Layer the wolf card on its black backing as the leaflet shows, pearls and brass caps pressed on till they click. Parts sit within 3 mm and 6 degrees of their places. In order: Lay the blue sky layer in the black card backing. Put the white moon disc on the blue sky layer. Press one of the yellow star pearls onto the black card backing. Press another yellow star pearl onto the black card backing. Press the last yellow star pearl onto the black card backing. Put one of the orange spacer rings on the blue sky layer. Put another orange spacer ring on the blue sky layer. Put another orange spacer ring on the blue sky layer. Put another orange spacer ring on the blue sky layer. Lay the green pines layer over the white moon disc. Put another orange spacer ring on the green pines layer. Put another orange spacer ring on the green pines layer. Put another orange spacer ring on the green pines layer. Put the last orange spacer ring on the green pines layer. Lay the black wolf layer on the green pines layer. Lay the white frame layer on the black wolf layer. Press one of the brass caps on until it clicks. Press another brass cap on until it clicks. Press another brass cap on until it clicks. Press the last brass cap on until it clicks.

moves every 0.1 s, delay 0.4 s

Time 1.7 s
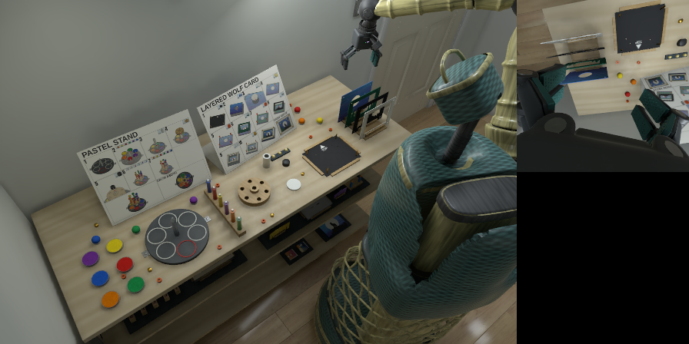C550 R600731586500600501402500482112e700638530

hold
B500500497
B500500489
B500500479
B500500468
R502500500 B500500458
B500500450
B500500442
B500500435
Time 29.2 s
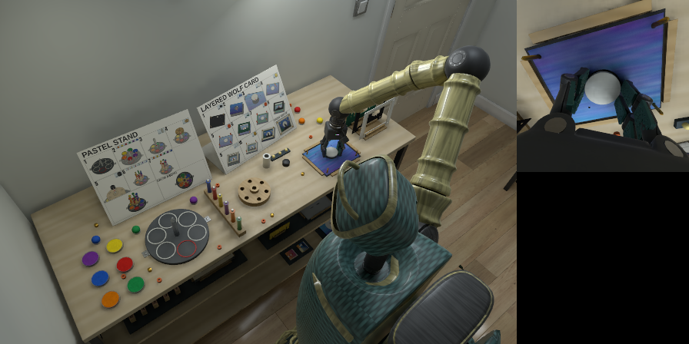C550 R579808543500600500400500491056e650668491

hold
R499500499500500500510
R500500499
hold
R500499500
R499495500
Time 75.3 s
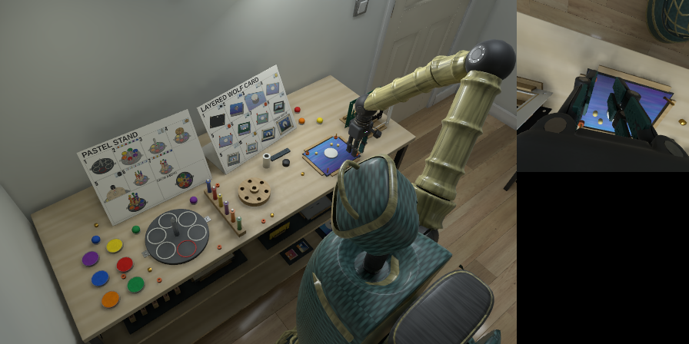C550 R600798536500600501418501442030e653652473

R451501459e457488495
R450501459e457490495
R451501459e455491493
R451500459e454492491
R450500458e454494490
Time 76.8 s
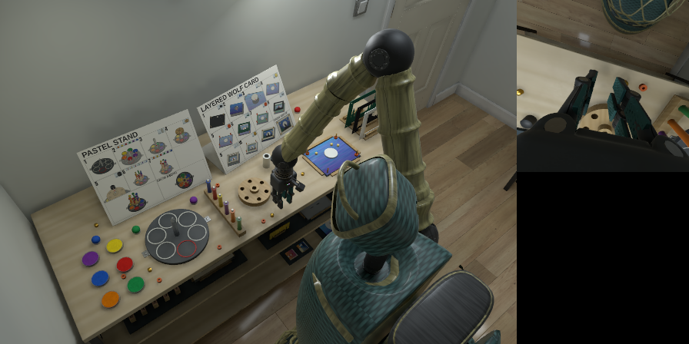C550 R520798468501600501418502442030e575635454

Re495504504
R499501500
hold
hold
hold
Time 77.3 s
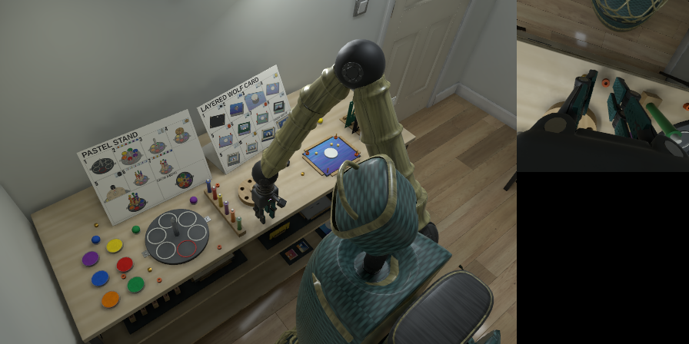C550 R506803456501600500418501442030e560638448

R500500500
R500499499
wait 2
R499501500500500500495
R499506499
R499512498
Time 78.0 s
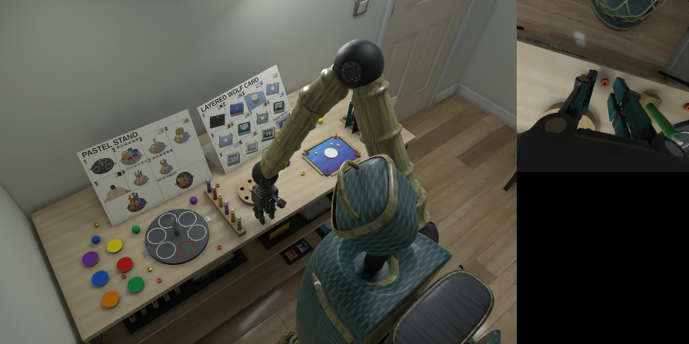C550 R506803456500600500418500442030e560638449

R499513498
R498511499
R499506499
R500503499500500500484
hold
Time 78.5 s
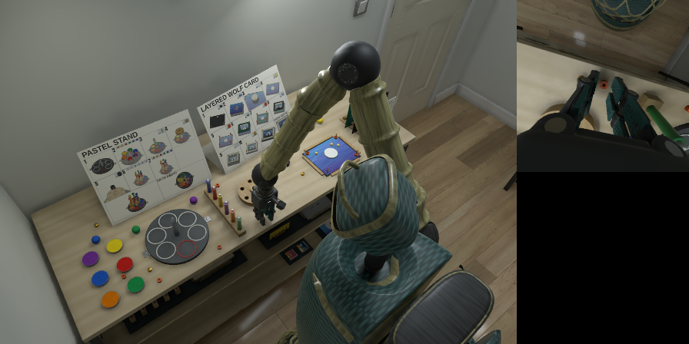C550 R506806456500600500418500442025e557640449

R500500500
hold
R500499500
R500491500
R502483502
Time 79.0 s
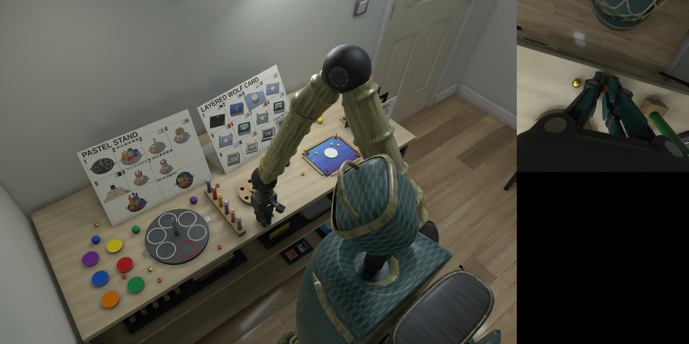C550 R505809455500600500418500442010e553642449

R512475511
R524473521
R536481533e551491517
R545492540e549497523
R548498543e547500523
R548498543e546501520
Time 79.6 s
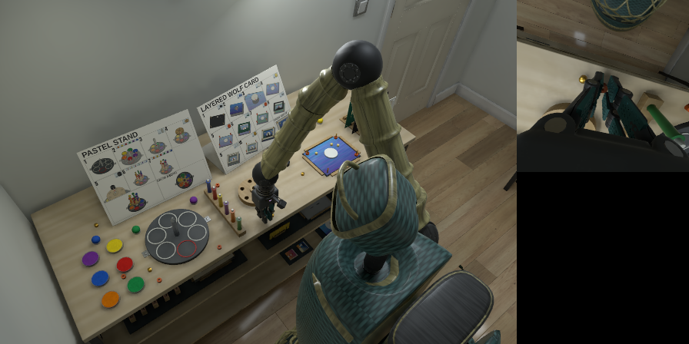C550 R507802457500600500418500442010e562638449

R548498543e546502517
R548498543e546504515
R548498544e547505513
R548498544e547506511
R548498543e546508509
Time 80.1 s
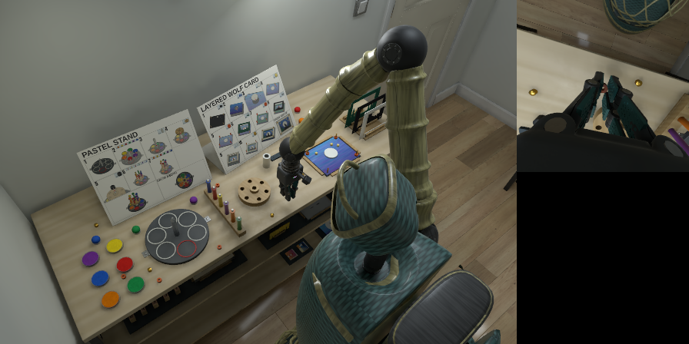C550 R531796479499600499418499442010e590636461

R546498542e543509507
R540501537e533509507
R532505529e522509507
R519509518501500499500
R508510508
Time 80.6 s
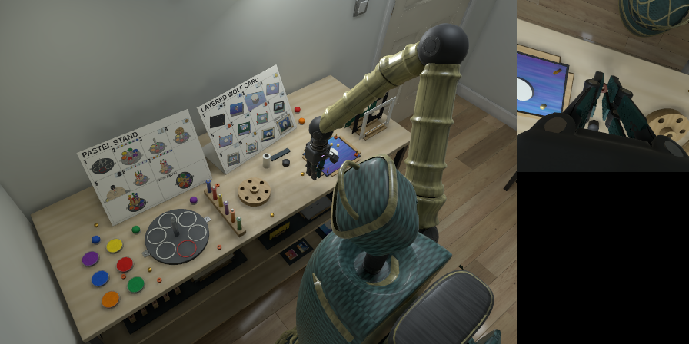C550 R557795503499600499418499442010e619640470

R502506502
R500502500
hold
hold
R500503499
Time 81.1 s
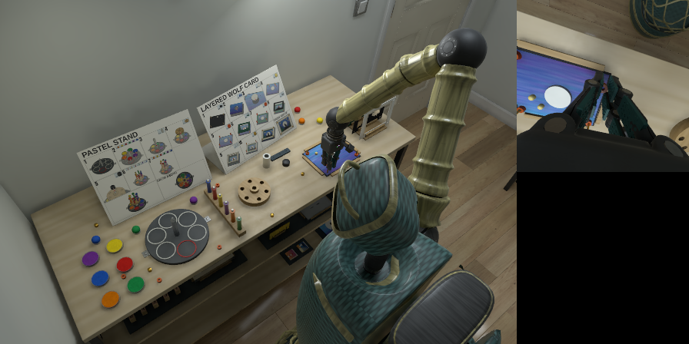C550 R572798516499600499418499442010e631645474

R501508499
R501513499
R500515499
R500515500
R500511500
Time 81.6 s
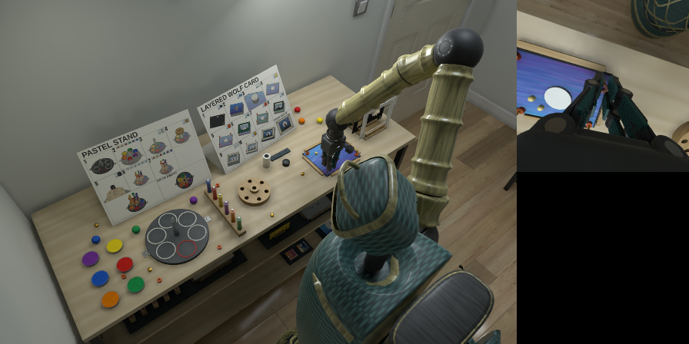C550 R572800516500600500418500442010e629645474

R500506500
R500502500
hold
hold
R500499500500500500508
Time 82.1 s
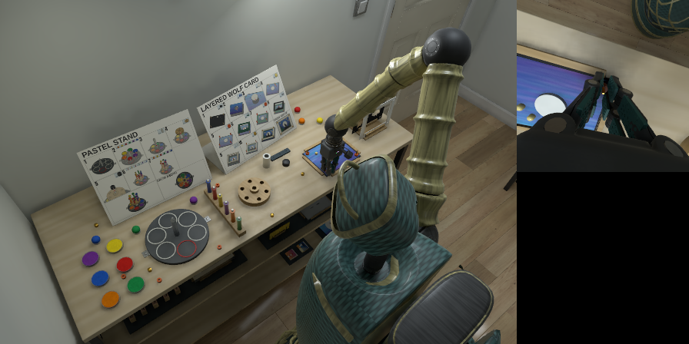C550 R572807516500600500418500442010e624648479

hold
hold
hold
R499496499
R500489500
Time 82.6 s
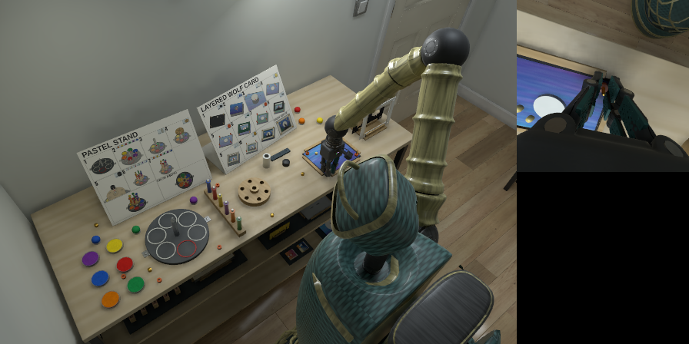C550 R572807516500600500418500442018e624648479

R500476502502501500506e512489484
R501462505504504499500e512481472
R502461512509509498500e500477467
R503472521516515497500e477477470
R504485527519518496500e452478475
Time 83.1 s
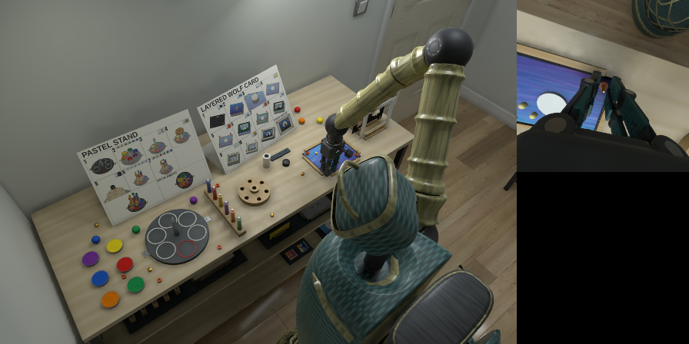C550 R572804517500600500418500442018e625647478

R505493527519518496500e434483478
R505497525519517496500e420488479
R505497523518516496500e412495479
R504498521517515497500e408503480
R504498521516515497500e411511482
